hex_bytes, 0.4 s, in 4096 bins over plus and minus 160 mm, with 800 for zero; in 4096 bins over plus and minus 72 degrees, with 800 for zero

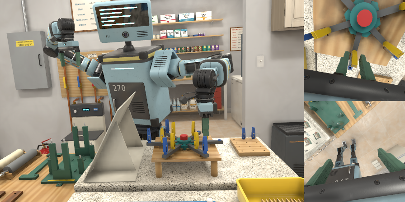R -450 19 1375, 0 100 0, -87 0 50, 110. L 190 307 926, 0 100 0, 9 0 100, 25. Base. Camera 1336, -1 18 98, 100 6 0

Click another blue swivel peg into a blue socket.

8008008008008008000007B085867A8037F9800C4C800800800
